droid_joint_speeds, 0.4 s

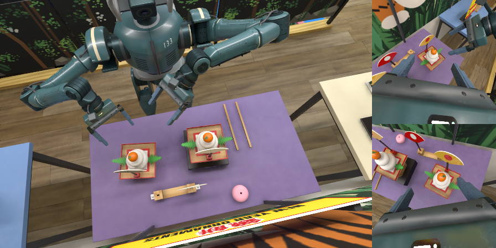R joints 78 62 -46 131 -94 90 36, 415 -196 311, 51 29 -81, 49 -87 0, 110. L joints 130 41 -99 119 -73 41 22, 408 -16 395, 37 -70 -61, -88 -47 1, 92. Torso joints 426. Base. Camera 705 23 1020, -35 5 -94, 21 98 -3

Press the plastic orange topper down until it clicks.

[0.01, 0.00, 0.01, 0.00, 0.02, 0.02, 0.01, 0.00, 0.00, 0.00, 0.00, 0.00, 0.00, 0.00, 0.00, 0.16, 0.000, 0.000, 0.000, 0.000]
